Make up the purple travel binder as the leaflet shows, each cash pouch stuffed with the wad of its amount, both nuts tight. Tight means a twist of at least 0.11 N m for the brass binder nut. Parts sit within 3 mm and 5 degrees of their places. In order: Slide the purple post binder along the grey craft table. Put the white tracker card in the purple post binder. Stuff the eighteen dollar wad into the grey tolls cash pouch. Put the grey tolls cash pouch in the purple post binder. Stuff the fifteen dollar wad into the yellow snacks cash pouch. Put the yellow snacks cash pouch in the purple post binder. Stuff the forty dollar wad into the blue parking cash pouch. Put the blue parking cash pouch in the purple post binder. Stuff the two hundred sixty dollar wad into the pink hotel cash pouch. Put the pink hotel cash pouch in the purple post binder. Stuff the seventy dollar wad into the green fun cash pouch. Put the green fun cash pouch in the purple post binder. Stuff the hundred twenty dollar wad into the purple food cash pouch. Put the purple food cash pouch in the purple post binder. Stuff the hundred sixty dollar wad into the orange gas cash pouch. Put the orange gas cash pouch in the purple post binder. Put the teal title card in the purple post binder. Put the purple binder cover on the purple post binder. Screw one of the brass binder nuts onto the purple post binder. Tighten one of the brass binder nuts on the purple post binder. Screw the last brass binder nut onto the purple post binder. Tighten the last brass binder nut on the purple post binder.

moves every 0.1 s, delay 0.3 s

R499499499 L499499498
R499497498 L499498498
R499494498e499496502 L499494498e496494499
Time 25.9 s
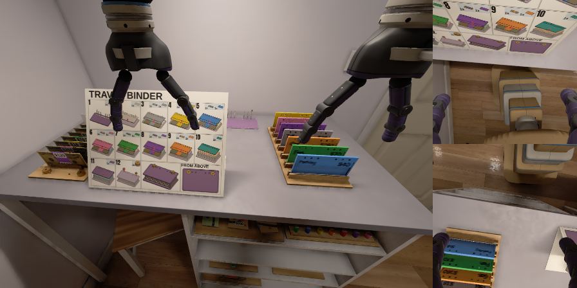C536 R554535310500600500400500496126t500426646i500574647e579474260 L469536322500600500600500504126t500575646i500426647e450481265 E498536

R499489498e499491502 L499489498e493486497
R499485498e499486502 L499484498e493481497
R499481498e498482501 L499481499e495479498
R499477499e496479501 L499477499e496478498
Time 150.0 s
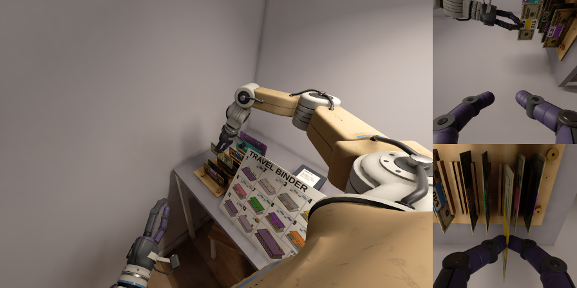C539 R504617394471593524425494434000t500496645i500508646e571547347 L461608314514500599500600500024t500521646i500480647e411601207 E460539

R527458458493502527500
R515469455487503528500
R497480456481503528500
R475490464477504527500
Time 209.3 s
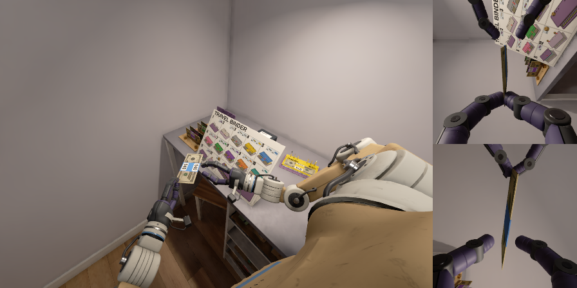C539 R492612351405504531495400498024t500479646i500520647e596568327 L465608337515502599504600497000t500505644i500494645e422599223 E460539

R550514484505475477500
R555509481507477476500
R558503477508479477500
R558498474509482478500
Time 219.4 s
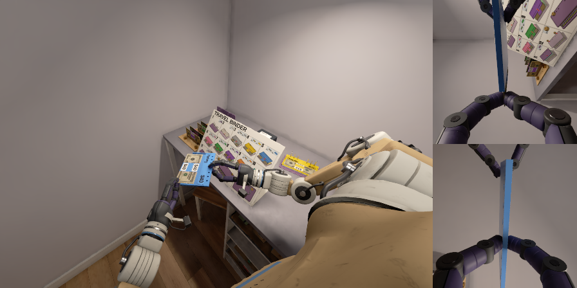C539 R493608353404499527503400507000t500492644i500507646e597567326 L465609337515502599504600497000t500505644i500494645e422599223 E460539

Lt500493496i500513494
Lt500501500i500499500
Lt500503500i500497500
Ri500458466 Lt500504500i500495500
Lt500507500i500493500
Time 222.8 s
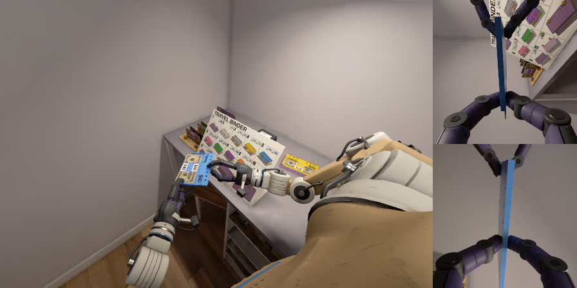C539 R493608353404499527503400507002t500490645i500509646e597567326 L470608335513507599506599492000t500506645i500494645e424599224 E460539

Rt500492500i500508500
Rt500499500
Rt500503501
Rt500502501
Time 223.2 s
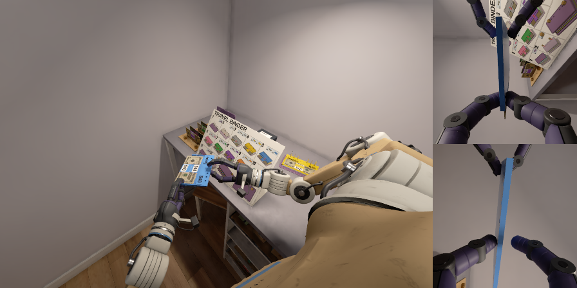C539 R493608353404499527503400507024t500478645i500519646e597567326 L470608335513507599506599492000t500506644i500494645e424599224 E460539

hold
hold
R502499498
R505499497 L500499498500500501500
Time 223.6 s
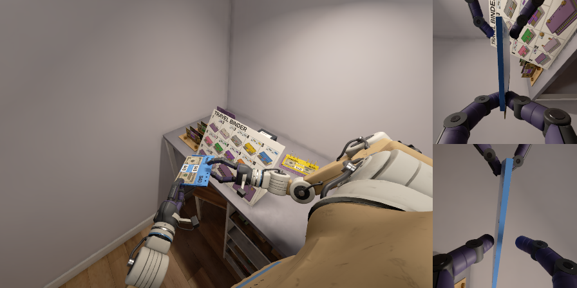C539 R493608353404499527503400507024t500479646i500520646e597567326 L470608335513507599506599492000t500506644i500494645e424599224 E460539

R511499495 L500499499501500506500
R514498494 L500498499502501512500
R510497495500498497500 L500498498504502524500
R503497496499496493500 L499498498505503535500
R498496497498495490500 L499498498506503543500
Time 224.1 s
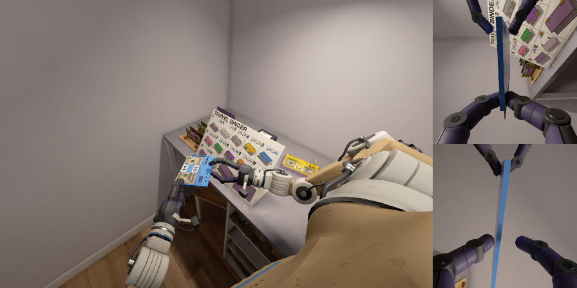C539 R497608352404499527503400507024t500479646i500520646e599565325 L470608335512508599500600492000t500506644i500494645e423599224 E460539

R495495497497494489500 L499498499506503547500e491483517
R494494496497494488500 L500498499507504550500
R492494496498494488500 L500498498507504550500
R490493495498494488500 L500499498507503551500
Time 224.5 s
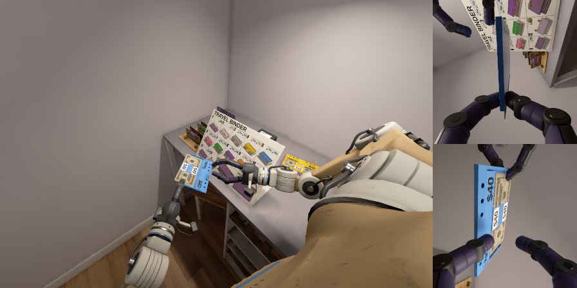C539 R497608351403510522492401509024t500479646i500520646e601556327 L470608335512507599450586500000t500506644i500494645e419594229 E460539

R488492495497493488500 L500498498506503551500e497479519
R486491494497493487500 L500498498506504551500
R483491493497494487500 L500498499507504551500
R482491492498494488500 L500499499507503551500e502486512
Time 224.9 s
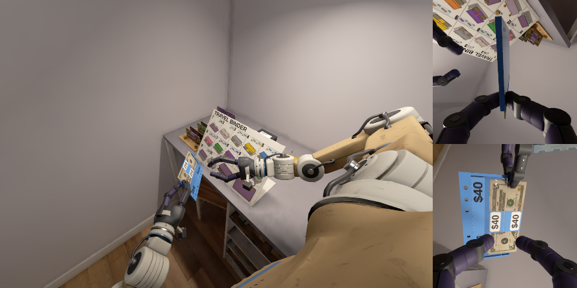C539 R494606349404526513475404511024t500479646i500520646e601549328 L470608335512507599405530510000t500506644i500494645e417586236 E460539

R483491492498495489500 L500498498507503550500e502493506
R486492493498495491500 L500498498506503546500e500499501
R489493495498496492500 L500498498505503542500e500501499
R493495497499498495500 L500499498504502530500e501502499
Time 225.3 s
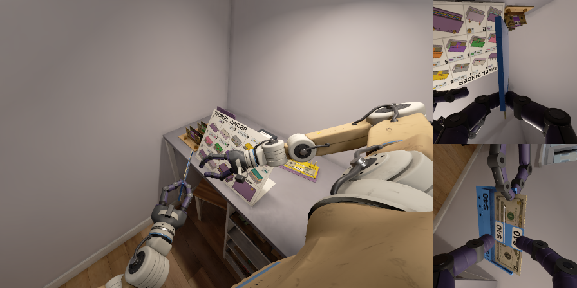C539 R487604347410542504458410512024t500479646i500520646e599549331 L470608335512507599410458514000t500506644i500494645e417580241 E460539

R495496497500499497500 L500498498503501519500
R498497497500499498500 L501499498501501509500
hold
hold
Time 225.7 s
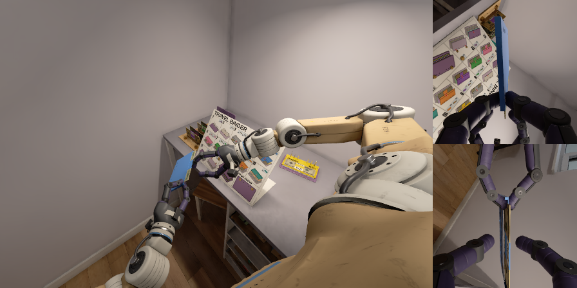C539 R483602345414551499450414512024t500479646i500520646e596551333 L470608335512507599444418513000t500506644i500494645e417580240 E460539

hold
hold
R496501498500499500500t500505500i500496501
R492503498501498500500
R488505498502497500500t500505500i500495500
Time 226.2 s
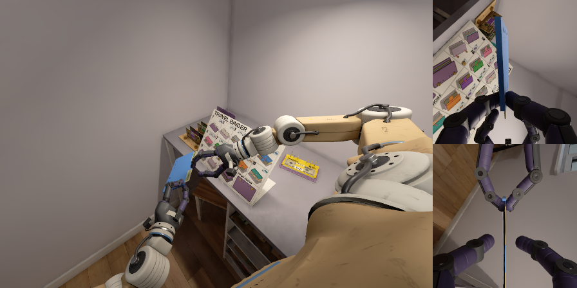C539 R483602345415552499448415512024t500479646i500520646e596551333 L470608335513508599448416513000t500506644i500494645e416580241 E460539

R486506498502497500500t500505500i500494500
R485508498t500505500i500494500
R485507497t500505500i500494500
R488506497t500505500i500494500
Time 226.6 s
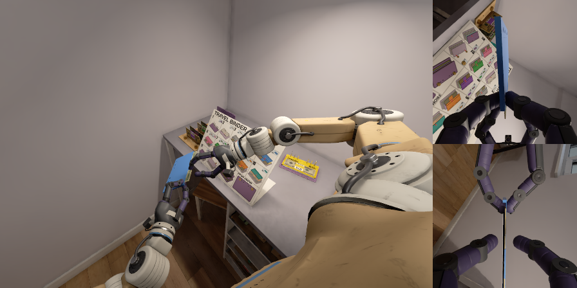C539 R479604345415552497448415509015t500485646i500516647e592556335 L470608335513508599448416513000t500506644i500494645e416580241 E460539

R491504498t500505500i500494500
R495501498t500505500i500494500 L500498498
R498499498t500507496i500488494
Rt500518489i500472482
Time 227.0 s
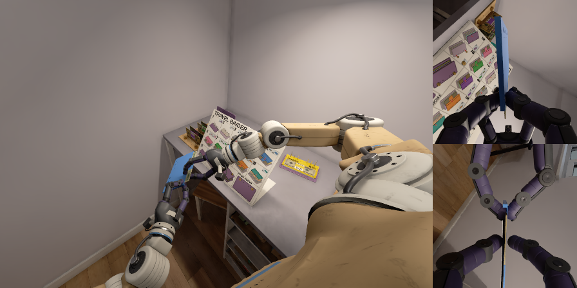C539 R474607345415552496448415508002t500491646i500509647e587560337 L470608335513508599448416513000t500506644i500494645e417580241 E460539

Rt500528480i500459467 L500498498
Rt500530479i500459466 Lt500472482i500541467
Ri500459467
Rt500529481 Lt500478487i500534477
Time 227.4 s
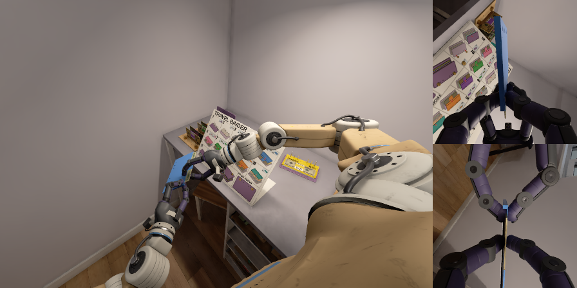C539 R473608345415552496448415508000t500494645i500506646e587561337 L470608335513508599448416513000t500506644i500494645e417580241 E460539

Lt500492496i500513494
Lt500501500i500499500
Lt500503500i500497500
Lt500504500i500496500
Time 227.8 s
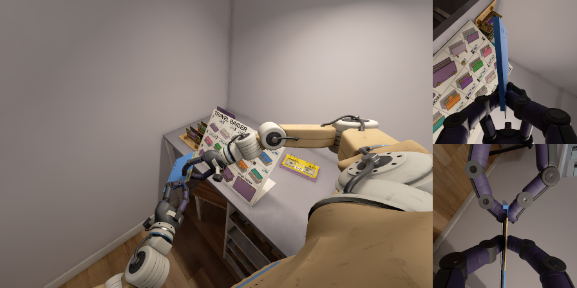C539 R473608345415552496448415508000t500495645i500506646e587561337 L470608335513508599448416513000t500506645i500494646e417580241 E460539

Lt500513500i500488500
Lt500511501i500488500
Li500491501
Li500497501
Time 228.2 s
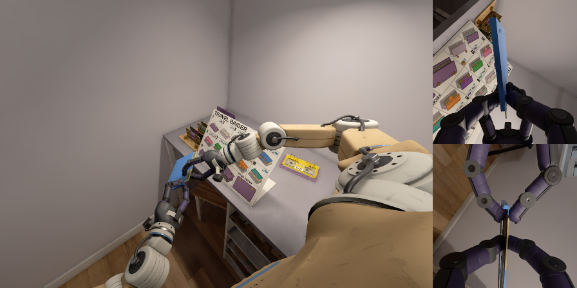C539 R473608345415552496448415508000t500495645i500506646e587561337 L470608335513508599448416513004t500510645i500490646e416580241 E460539

hold
R500498499
R502498504501499500500 L500498495
R505495509502499499500 L499498491
R513486511506499497500 L498498485
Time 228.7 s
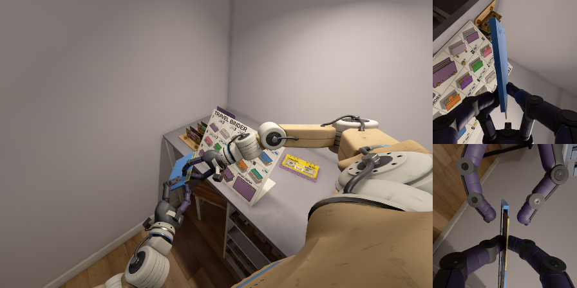C539 R473608345415552496448415508000t500495645i500506646e587561337 L470608335513508599448416513023t500520646i500480647e417580241 E460539

R523475512510499494500 L497498482e494507491
R533463514515499492500 L498497483e495509490
R540457515518499490500 L499497488e497508492
R544456517520499488500 L500498493
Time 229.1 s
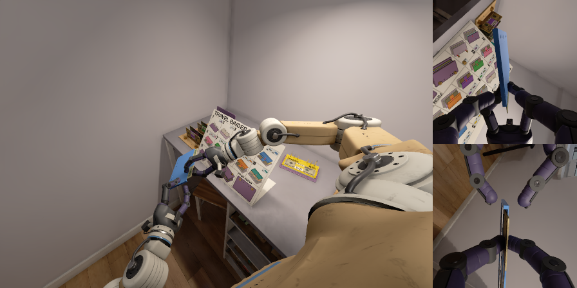C539 R477604349416554498446416502000t500495645i500506646e590555336 L469608331513508599448416513023t500520646i500480647e414581238 E460539

R547455519520499487500
R548459519520500487500
R550461520520501487500
R552465520520502486500
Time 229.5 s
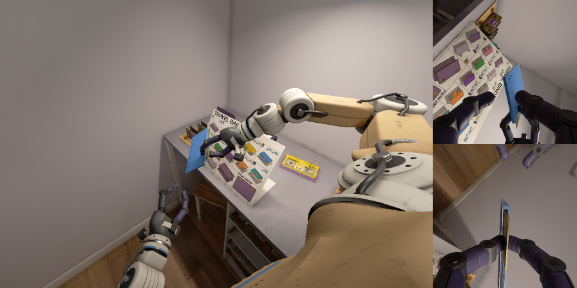C539 R494588357425565513434427481000t500495645i500506646e600540331 L469607328513508599448416513023t500520646i500480647e413583236 E460539

R554468521520503486500
R555475521519504485500 L499498497500500495500
R558481522518505484500 L498499496499500488500
R559490522517506483500 L496499494498499476500
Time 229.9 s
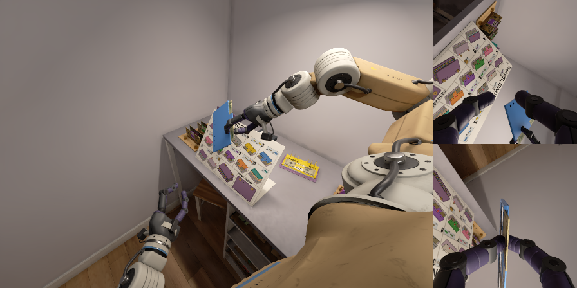C539 R515573367438571534422449464000t500495645i500506646e609531320 L469608328513508599448416513023t500520646i500480647e413583236 E460539

R560498522516507483500 L495499492498499466500
R560508521515508482500 L495499491497499457500
R557517519512509481500 L495499490496499453500e498514482
R554526517510509481500 L494499490496499451500e499514482
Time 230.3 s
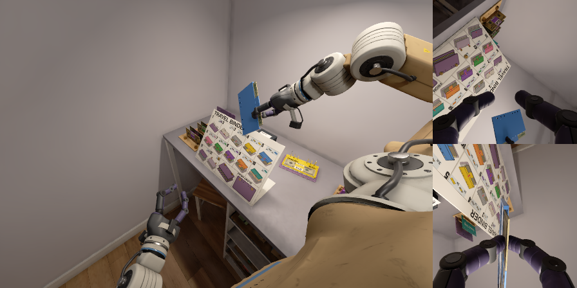C539 R540567377457571556411477461000t500495645i500506646e615524307 L468608327513506599429431514023t500520646i500480647e411587232 E460539

R551534516508509480500 L494499490496499451500e500515481
R548541514506509479500 L494499490496499450500e501515480
R544545511504508478500 L494499490495499451500e502513481
R542550508502507476500 L494500489494500450500e501511481
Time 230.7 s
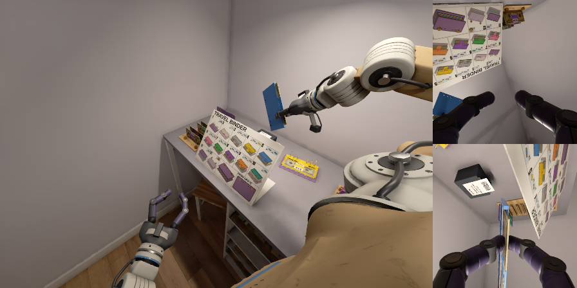C539 R564576387483569571405507470000t500495645i500506646e617523302 L466608323515502599401493515023t500520646i500480647e411593224 E460539

R538551506501506476500 L495499490494500451500e500510482
R536553504501506474500 L494499490493500451500e501510482
R536556502500505472500 L494499490493500451500e501509482
R534557500500503470500 L495498491494500454500e501507484
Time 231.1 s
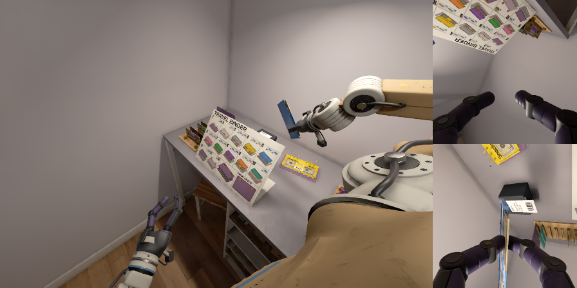C539 R583595392512566574410538481000t500495645i500506646e614526309 L463608320514500599421560512023t500520646i500480647e411598216 E460539

R533558498500502467500 L495498492495500460500
R532555496500501466500 L497498494496500471500
R530552494499500466500 L497499495498500481500
R527544492499498467500 L499499496499500491500
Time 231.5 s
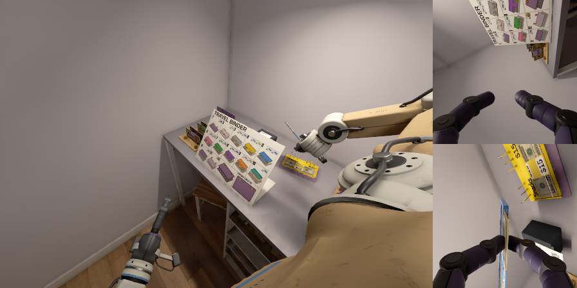C539 R599618394541555573431571485000t500495645i500506646e606538324 L461608316514500599476597504023t500520646i500480647e411601209 E460539

R522536491500497471500
R515523493501498479500
R508514495501498486500
R503506497
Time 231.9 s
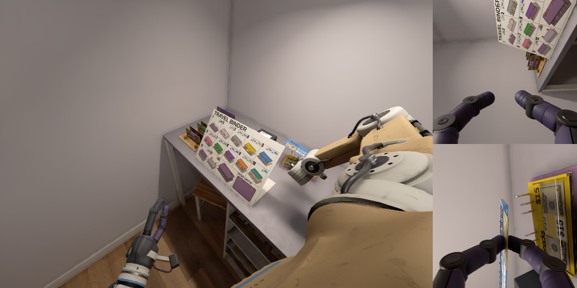C539 R612638393561531573471594484000t500495645i500506646e595559331 L460608315514500599500600500023t500520646i500480647e411602206 E460539

R500502497500500498500
hold
hold
R500498499
